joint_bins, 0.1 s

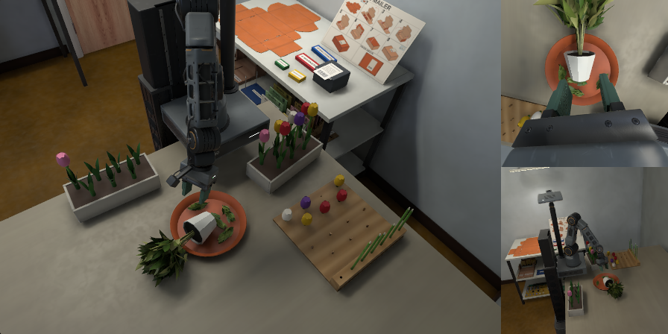R joints 32 8 139 -30 20 59, 333 -211 195, 13 -29 -95, -90 -43 1, 47. Torso joints 516. Base. Camera 895 -476 1058, -49 41 -77, 59 81 5

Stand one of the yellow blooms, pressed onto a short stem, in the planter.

111 135 125 112 130 159 128 128 128 128 128
